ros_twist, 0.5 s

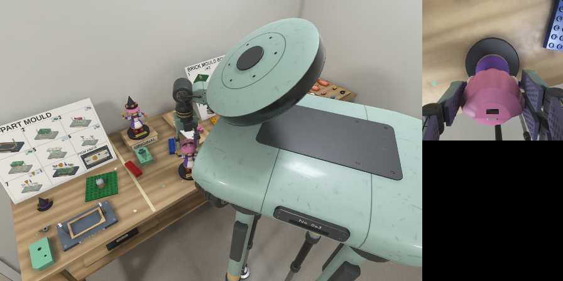R 431 -181 162, 0 0 -100, -75 -66 0, 59. Base. Camera 49 451 840, 30 -68 -67, -92 -40 -1

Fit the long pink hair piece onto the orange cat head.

twist: {linear: {x: 0.000, y: 0.000, z: -0.025}, angular: {x: 0.00, y: 0.00, z: 0.00}}
gripper: {position: 0.054}
cmd_vel: {linear: {x: 0.000, y: 0.000}, angular: {z: 0.000}}
